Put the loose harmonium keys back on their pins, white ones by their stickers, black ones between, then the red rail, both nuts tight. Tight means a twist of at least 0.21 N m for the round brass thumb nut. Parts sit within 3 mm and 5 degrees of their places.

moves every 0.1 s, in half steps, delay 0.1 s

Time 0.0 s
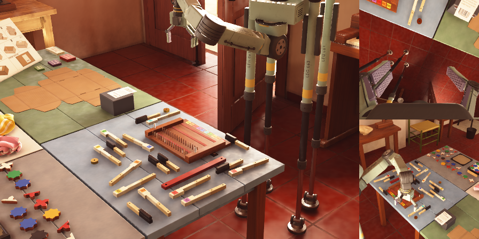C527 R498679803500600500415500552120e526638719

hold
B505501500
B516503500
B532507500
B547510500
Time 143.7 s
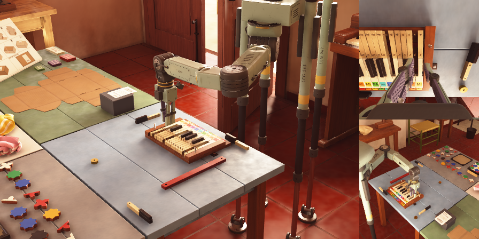C527 R479731723500600500439500579024e540664656

R418500589
R422500584500502502500
R431500575
R447504557500502502500e448512553
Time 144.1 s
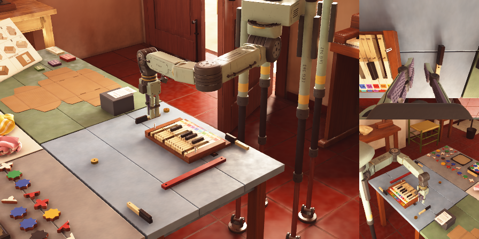C527 R463731741501600500440501580024e519664670

R464510539500502502500
R482510518
R493508507
hold
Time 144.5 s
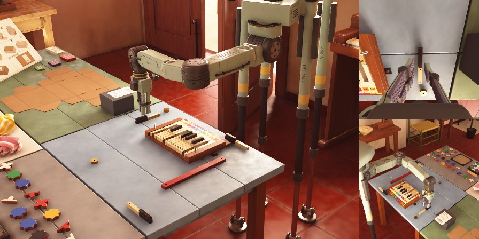C527 R455732749501600500441501580024e510666679

hold
hold
hold
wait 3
R500496500
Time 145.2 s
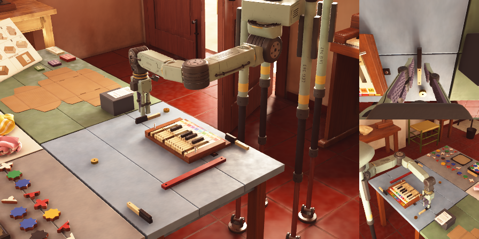C527 R454733750500600500441500580024e511666679

hold
R500496500
hold
hold
R500498500
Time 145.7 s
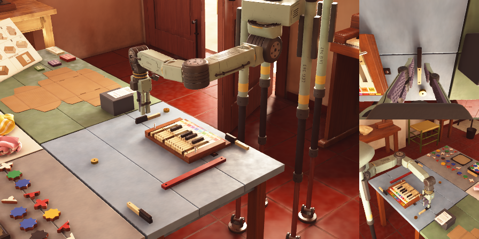C527 R454732750500600500441500580024e511666679

R500502500
R500512500
R500524502
R500528502
R500526500
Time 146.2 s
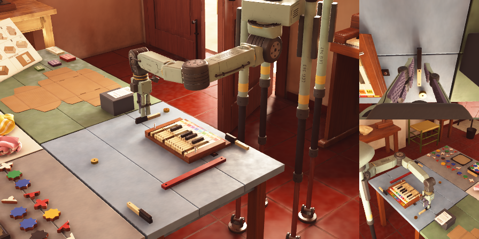C527 R454735750500600500441500580024e510667679

R500518498
R500508500500500500476
R500504500
hold
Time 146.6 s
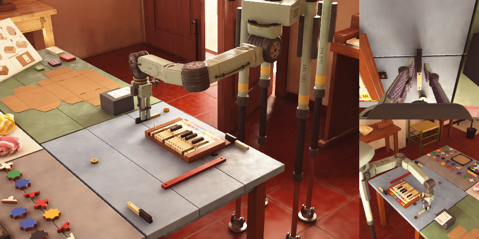C527 R454738750500600500441500580022e510669679

hold
hold
hold
hold
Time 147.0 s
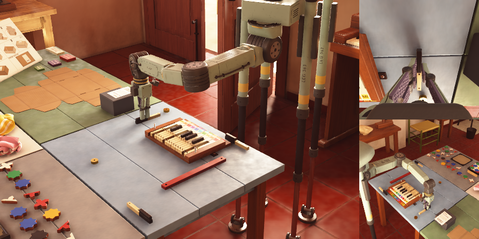C527 R454739750500600500441500580010e510669679

R500502500
R500504500
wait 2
R500498500
R500486500
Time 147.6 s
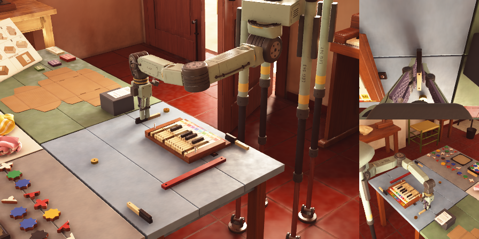C527 R454739750500600500441500580010e510669679

R500456500500496500500
R503432496500488500500
R511428489500466500500
R518446482500444500500
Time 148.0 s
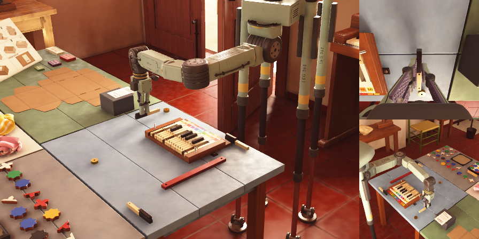C527 R455731750500600500438500578010e511665679

R525468473500422500500
R530488466500404500500
R534498466502396500500e534504466
R534500466502394498500e534506468
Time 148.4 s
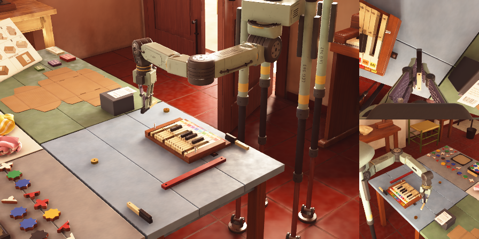C527 R459723744499600500407499536010e516660673

R534500466500394498500e535502470
R534500464500392498500
R534500464500392500500
R534500464500392500500
